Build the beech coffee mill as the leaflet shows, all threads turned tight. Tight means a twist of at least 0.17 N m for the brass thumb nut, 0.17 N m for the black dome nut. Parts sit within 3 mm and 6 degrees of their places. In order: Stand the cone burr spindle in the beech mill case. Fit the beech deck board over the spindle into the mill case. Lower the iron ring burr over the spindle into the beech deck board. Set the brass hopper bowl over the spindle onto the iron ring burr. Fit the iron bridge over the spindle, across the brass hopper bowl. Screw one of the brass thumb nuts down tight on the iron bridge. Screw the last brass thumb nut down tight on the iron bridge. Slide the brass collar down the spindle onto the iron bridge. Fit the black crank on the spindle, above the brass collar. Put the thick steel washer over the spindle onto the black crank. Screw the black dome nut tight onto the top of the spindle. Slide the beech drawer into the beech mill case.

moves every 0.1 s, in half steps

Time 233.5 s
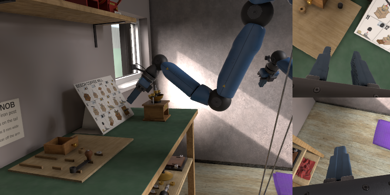C510 R664561634492571570599499513000e705562537 L473559554434575500499499600040e572555522

L455518405498488501500
L455518405500488500500
L455518405499488498500
L454516403499488498500
L454516403500488500500
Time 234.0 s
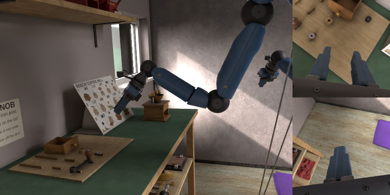C510 R664561634492571570599499513000e705562537 L460564527435576492487500599040e568555515

L455516405500488500500
L457518403500488500500
L457518403500488500500
L455516405500490500500
L455516405500488500500
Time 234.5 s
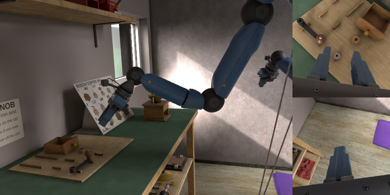C510 R664561634492571570599499513000e705562537 L447569501437576485477500597040e560552507

L455516405500488500500
L455518405500488500500
L455520405500488500500
L457522406498490501500
L458528408498490501500
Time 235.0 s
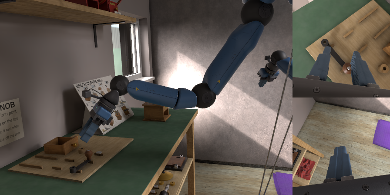C510 R664561634492571570599499513000e705562537 L435576474439576478466500594040e550545498

L460536414500488500500
L471540436500490500500
L481540461500494500500
L492524484500496500500
hold
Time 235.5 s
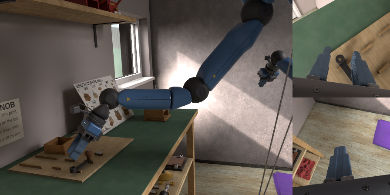C510 R664561634492571570599499513000e705562537 L429584461441576475460499592040e542538492

hold
hold
hold
L492518499
L485534497499502498500
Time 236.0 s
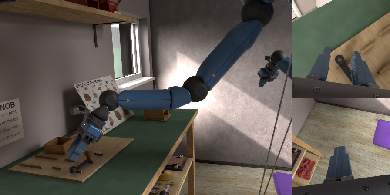C510 R664561634492571570599499513000e705562537 L428587461441577474460500592040e541538492

L487540497
L493540498
L497532500
L501520502
L501508502
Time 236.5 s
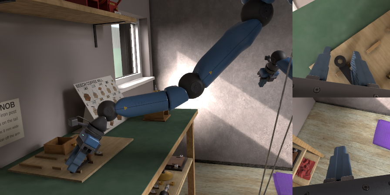C510 R664561634492571570599499513000e705562537 L426595461441577474461500592040e538534492

hold
hold
L500500500500500500460
hold
hold
hold
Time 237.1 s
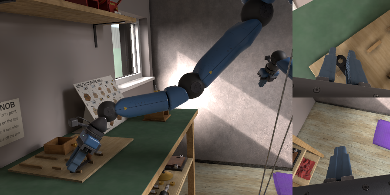C510 R664561634492571570599499513000e705562537 L426596461441577474461500592022e538534492

hold
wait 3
L502472506
L504446517
L511438548
L517440577
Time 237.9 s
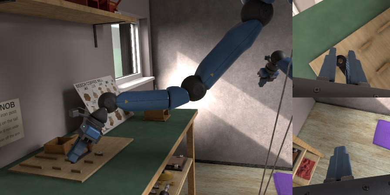C510 R664561634492571570599499513000e705562537 L427587466441577475461500592021e541538494

L518444591
L517450597500498500500
L519456598
L520460600
L520460600
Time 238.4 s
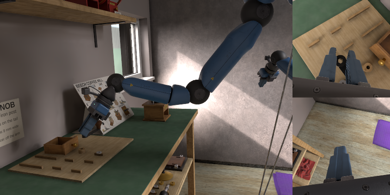C510 R664561634492571570599499512000e705562537 L433573492441576474460500592021e546543506

L522460599
L524462599
L527464599
L529464598500498500500
L529464598
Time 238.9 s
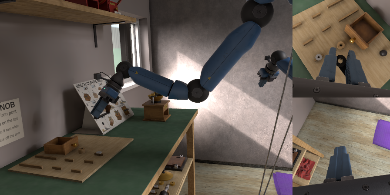C510 R664561634492571570599499512000e705562537 L440563520441576473459501591021e548543518

L530466597
L535468596
L539470595
L540470596
L542472595502498499500
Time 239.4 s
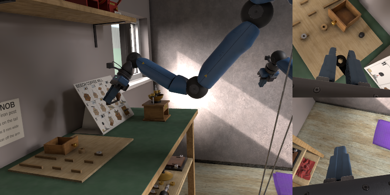C510 R664561634492571570599499512000e705562537 L450554547441576473459501591021e550541530

L545472593
L548474593
L551474593
L552478592
L554478591
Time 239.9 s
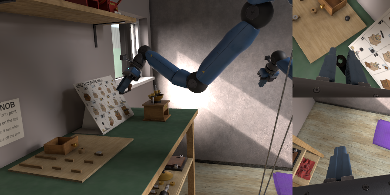C510 R664561634492571570599499512000e705562537 L463547573442577473458500591021e554538544

L555480589
L558482587
L561482587
L563484586500498500500
L565484586
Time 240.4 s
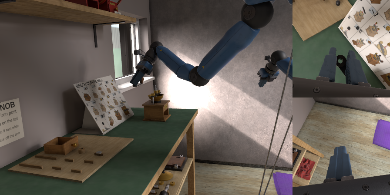C510 R664561634492571570599499512000e705562537 L480543597442577472458501591021e560532557

L567486585
L569488583
L567490582
L569492581
L572496581
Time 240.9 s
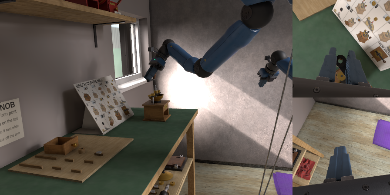C510 R664561634492571570599499512000e705562537 L499540620442576472457501590021e568523571

L572502581
L566508578503498500500
L551520559
L535528539
L517520520
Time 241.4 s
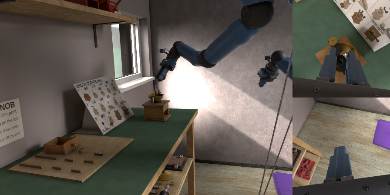C510 R664561634492571570599499512000e705562537 L515544638442576472456500590021e575513581

L504506505
hold
hold
hold
hold
L483500498
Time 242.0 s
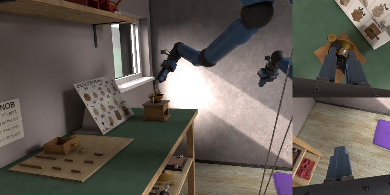C510 R664561634492571570599499513000e705562537 L515545639442577472456500590021e575513581

L465502498
L462502498500498500500
L467504498
L482510500
L496518498
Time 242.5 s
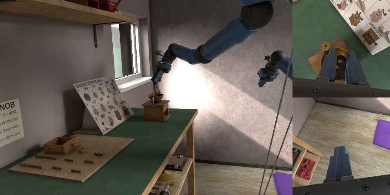C510 R664561634492571570599499513000e705562537 L507547639442576471456500590021e571508582

L502522499
L502522499
L500514500
L500504500
hold
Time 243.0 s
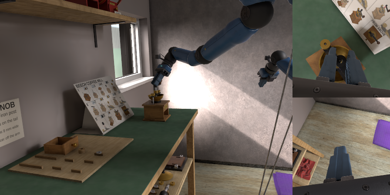C510 R664561634492571570599499513000e705562537 L507551639442576471456500590021e571509581

hold
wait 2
L500502500
L500508500
L500510500
L500510500
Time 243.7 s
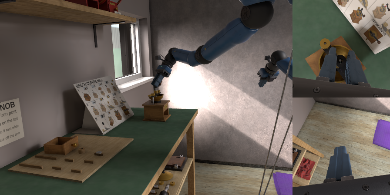C510 R664561634492571570599499513000e705562537 L507553639442576471456500590021e571509581

hold
hold
hold
L500500500
L500502500
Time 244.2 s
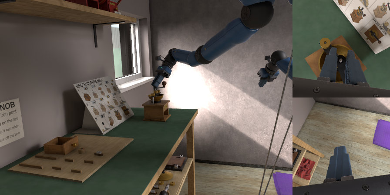C510 R664561634492571570599499513000e705562537 L507553638442576471456500590019e571509581

L500510500
L500518500
hold
hold
hold
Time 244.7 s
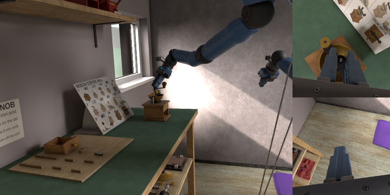C510 R665560634492571570599499513000e705562537 L507554638442576472456499590019e571509581

L500508500
L500502500
L500500500500500497500
L500500500502500496500
L500498500503500495500
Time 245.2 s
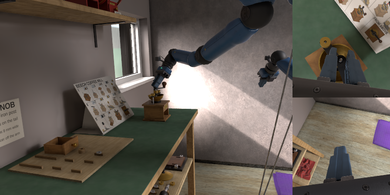C510 R664561634492571570599499513000e705563537 L507554638443577472456500590019e571509581

L500498500503500495500
L500498500503500495500
L500498500503500495500
L500498500503500495500
L500498500502500496500
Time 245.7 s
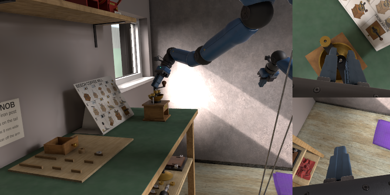C510 R664561634492571570599499513000e705562537 L507554638447581474456500590019e570510580

L500496500502500496500
L500496500502500496500
L500498500502500496500
L500498500503500495500
L500498500503500495500
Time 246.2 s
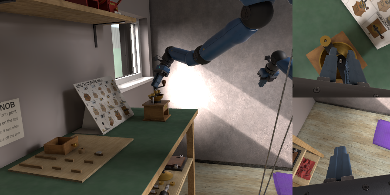C510 R664561634492571570599499513000e705562537 L507554638451584475456500590019e569509580

L500498500502500496500
hold
hold
hold
L502502499
L502506499
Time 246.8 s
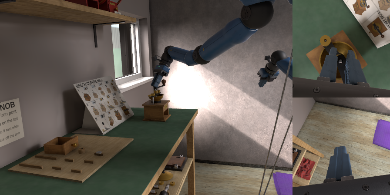C510 R664561634492571570599499513000e705562537 L507554638452585476456501590019e568509580

hold
hold
hold
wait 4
L500506500
L500512500
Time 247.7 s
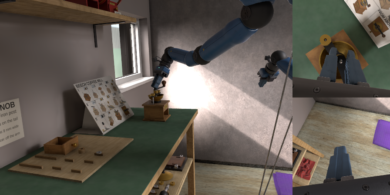C510 R664561634492571570599499513000e705562537 L507556638452585476456501590019e568510580

L502508499
L502502499
hold
hold
L500502500499500498514
hold
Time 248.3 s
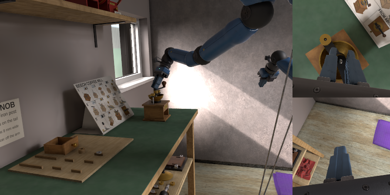C510 R664561634492571570599499513000e705562537 L507556638452585476456501590019e568509580

hold
hold
hold
hold
hold
hold
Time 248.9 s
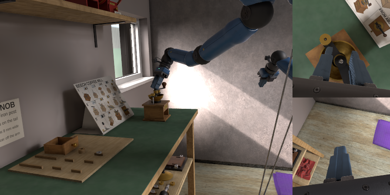C510 R664561634492571570599499513000e705562537 L507557638453585476456501590033e568509580

L507470502
L511444501
L502442477501500502500
L487458446500500503504
L470484419
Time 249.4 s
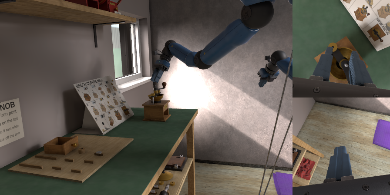C510 R665561634492571570599499513000e705562537 L506545631452584476456500590033e568515577

L458506405497500503500
L453520399
L453524402498500504500
L454524403498500504500
L454524403498500504500
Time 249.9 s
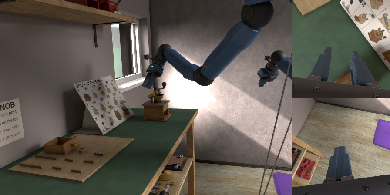C510 R664561634492571570599499513000e705562537 L493551604449583476457500590037e565533560

L454524403498500504500
L454526403498500504500
L454524403497500503500
L454524403497500503500
L455524405498500504500
